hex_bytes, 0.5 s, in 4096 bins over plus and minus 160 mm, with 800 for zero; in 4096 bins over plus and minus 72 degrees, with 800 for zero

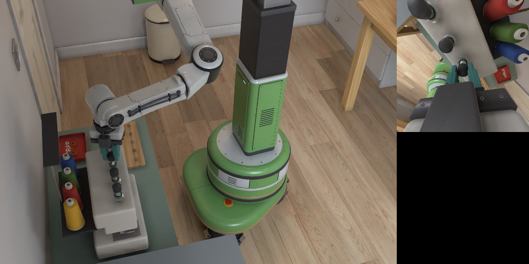R -270 1111 1070, 0 100 0, -100 0 10, 26. Base. Camera 2128, 0 69 73, 100 0 0

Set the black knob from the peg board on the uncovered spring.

80080481B7FE7FF93BFFF800800800
